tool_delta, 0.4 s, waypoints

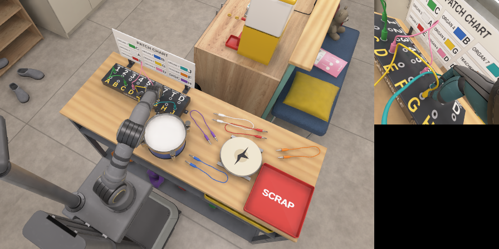R -164 1159 765, -10 99 2, 24 0 97, 0, tips 13 31 104, 14 47 105, 5 37 62. Base. Camera 1259, 0 89 45, 100 0 0

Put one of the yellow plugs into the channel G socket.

R498500517500500500500t502515495i503485494m500500497 B500500500
